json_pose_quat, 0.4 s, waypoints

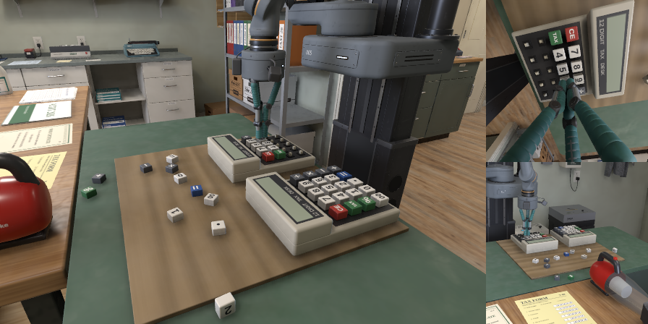R 331 40 70, 1 0 -100, 85 52 1, 3. Camera 663 675 328, -37 -83 -43, -91 41 0
{"arm": {"position": [0.331, 0.040, 0.070], "rotation": [0.002, 0.490, 0.872, 0.003], "gripper": 0.003}}

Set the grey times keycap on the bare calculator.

{"arm": {"position": [0.477, 0.034, 0.093], "rotation": [0.003, 0.335, 0.942, 0.003], "gripper": 0.037}}
